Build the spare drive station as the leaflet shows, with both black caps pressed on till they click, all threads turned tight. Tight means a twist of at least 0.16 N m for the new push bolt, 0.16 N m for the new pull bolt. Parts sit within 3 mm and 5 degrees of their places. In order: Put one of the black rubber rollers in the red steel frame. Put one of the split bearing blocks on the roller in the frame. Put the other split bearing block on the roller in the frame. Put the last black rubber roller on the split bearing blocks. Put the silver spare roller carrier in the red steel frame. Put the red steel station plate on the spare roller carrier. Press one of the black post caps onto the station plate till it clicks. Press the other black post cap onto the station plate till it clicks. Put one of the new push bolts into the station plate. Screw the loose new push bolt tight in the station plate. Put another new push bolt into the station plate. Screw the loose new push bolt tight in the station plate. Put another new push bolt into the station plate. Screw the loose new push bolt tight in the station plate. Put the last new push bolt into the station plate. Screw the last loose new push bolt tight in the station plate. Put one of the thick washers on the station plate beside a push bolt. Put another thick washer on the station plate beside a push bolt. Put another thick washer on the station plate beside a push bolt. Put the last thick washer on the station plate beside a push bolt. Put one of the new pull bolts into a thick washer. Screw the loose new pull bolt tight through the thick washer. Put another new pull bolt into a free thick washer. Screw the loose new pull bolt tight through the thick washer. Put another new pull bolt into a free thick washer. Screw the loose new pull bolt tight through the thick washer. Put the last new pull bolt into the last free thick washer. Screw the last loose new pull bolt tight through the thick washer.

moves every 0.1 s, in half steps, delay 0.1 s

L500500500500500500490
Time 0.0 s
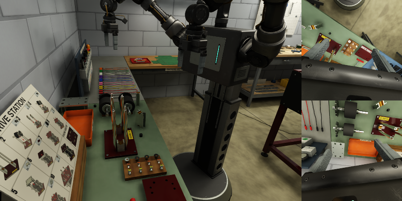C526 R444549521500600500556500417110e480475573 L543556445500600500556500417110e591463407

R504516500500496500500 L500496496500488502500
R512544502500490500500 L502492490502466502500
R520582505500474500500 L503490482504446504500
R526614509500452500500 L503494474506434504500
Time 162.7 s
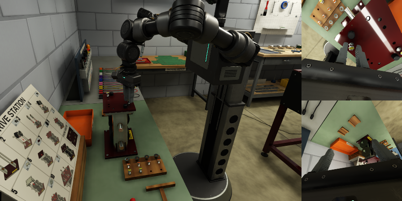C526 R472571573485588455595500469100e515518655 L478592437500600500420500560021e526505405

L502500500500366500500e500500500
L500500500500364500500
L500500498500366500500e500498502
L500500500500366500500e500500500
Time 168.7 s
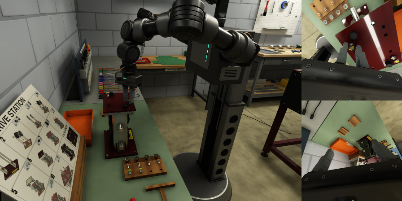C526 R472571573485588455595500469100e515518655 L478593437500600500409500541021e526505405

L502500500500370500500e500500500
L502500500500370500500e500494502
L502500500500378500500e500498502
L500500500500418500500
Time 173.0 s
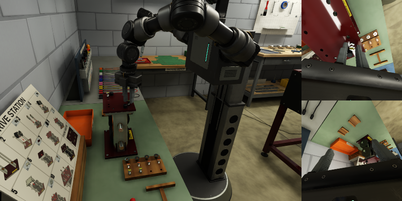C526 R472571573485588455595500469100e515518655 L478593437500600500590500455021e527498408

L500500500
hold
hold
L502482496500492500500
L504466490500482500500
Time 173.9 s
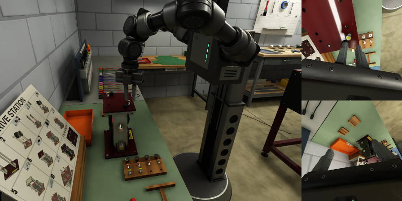C526 R472571574485588455595500469100e515518655 L481589431500600500599500486021e531496404

L533548419500392500500
L529554427500392500500
L526562437500392500500
L522568443498390500500e519554459
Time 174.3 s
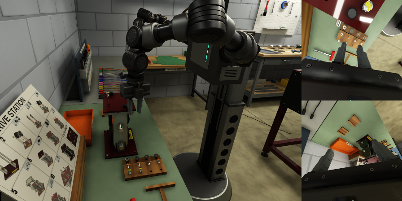C526 R472571573485588455595500469100e515518655 L487598416500600501585500553028e538505391

L518572447498390500500e515554467
L516576447500390500500e515558469
L516578449500390500500e517560469
L518582451500390500500
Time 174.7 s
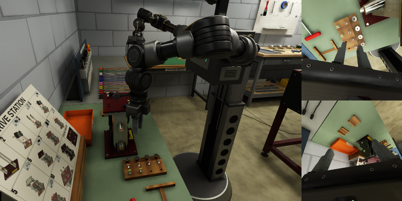C526 R472571573485588455595500469100e515518655 L490611406500600500528500596028e541515383

L516588451500390500500
L514594454500392500500
L511598462500400500500
L509596472500414500500
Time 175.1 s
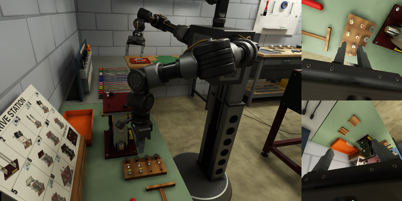C526 R472571573485588455595500469100e515518655 L493626397500600500466500594028e544529379

L505580484498446502500
L502562494
L500536502
L502514502500500500500
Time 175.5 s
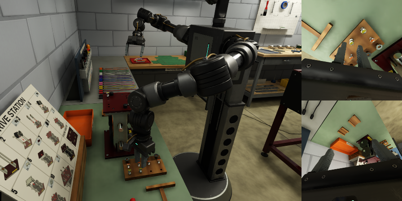C526 R472571573485588455595500469100e515518655 L494642394500600500431500573028e544540378

hold
hold
hold
L500514498
L498528498500502500500
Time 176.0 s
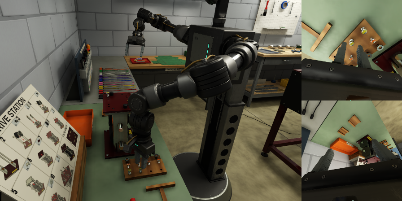C526 R472571573485588455595500469100e515518655 L494644394500600500431500573028e543542379

L500534500
L500526500
L500514500
L500506500
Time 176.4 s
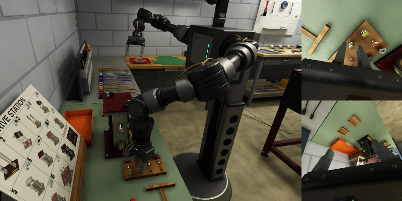C526 R472571573485588455595500469100e515518655 L494649394500600500432500573028e543545380

hold
hold
L500500500500500500472
hold
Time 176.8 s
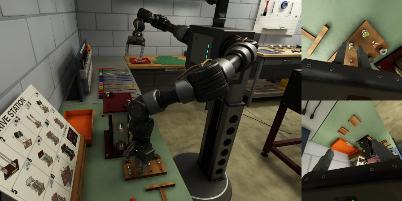C526 R472571573485588455595500469100e515518655 L494650394500600500432500573028e542546380

hold
hold
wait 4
L500480500
L500458500500498500500e508470492
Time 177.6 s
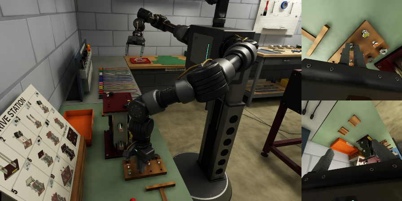C526 R472571573485588455595500469100e515518655 L494650394500600500432500573012e542546380

L500426502500490500500e510452488
L504404506500478500500e517442485
L505382518500456500500e521432483
L511378534500438500500
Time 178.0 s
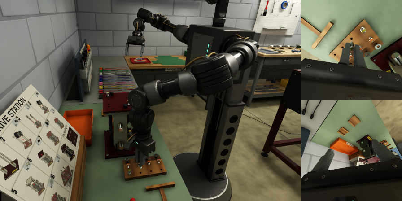C526 R472571573485588455595500469100e515518655 L494638394500600500427500569012e544538378

L516386555500426498500e510436496
L520406569502424498500e498430510
L521424583502422498500e487432520
L519436589500422498500e481436525
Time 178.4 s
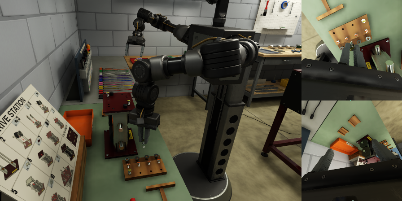C526 R472571573485588455595500469100e515518655 L497617403499600500405499532012e547526377

L513442592500422498500e471442537
L499440596500418500500e462444547
L483438597502414500500e456436561
L469434599502410498500e450444568
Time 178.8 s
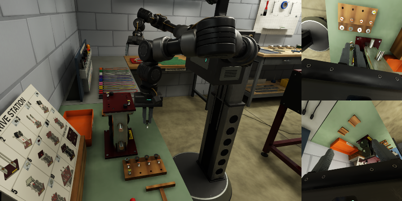C526 R472571573485588455595500469100e515518655 L499607417500600499401500487012e542514383

L455428598502406498500e449436582
L445428598500404500500e449442590
L433426596500406500500e450442600
L427428596500408500500e454448606
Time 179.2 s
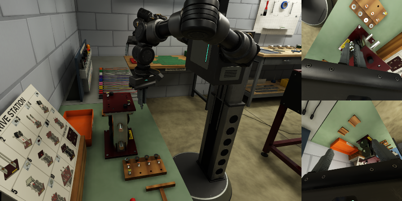C526 R472571573485588455595500469100e515518655 L491592438500600500431500428012e533502398

L425440593502414500500e454464606
L427458590500422502500e454484602
L441492572500438502500
L460524549500454500500
